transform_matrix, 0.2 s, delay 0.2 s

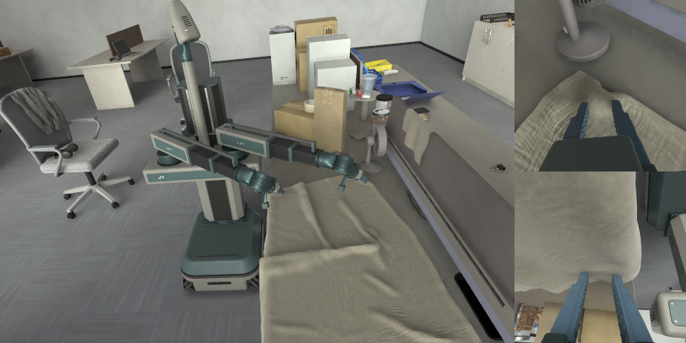R 313 387 25, -67 24 -71, -34 -94 0, 31. L 257 764 25, -55 45 -70, 64 77 1, 31. Camera 1442 432 848, -84 -10 -53, -5 99 -10
right matrix: 0.665 -0.337 -0.666 0.313 -0.236 -0.942 0.241 0.387 -0.709 -0.003 -0.706 0.025; gripper: 0.031
left matrix: -0.547 0.635 -0.545 0.257 0.444 0.772 0.455 0.764 0.710 0.006 -0.704 0.025; gripper: 0.031

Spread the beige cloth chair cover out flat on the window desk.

right matrix: 0.675 -0.337 -0.657 0.313 -0.240 -0.942 0.236 0.387 -0.698 -0.002 -0.716 0.023
left matrix: -0.556 0.635 -0.536 0.258 0.451 0.772 0.448 0.764 0.698 0.007 -0.716 0.022
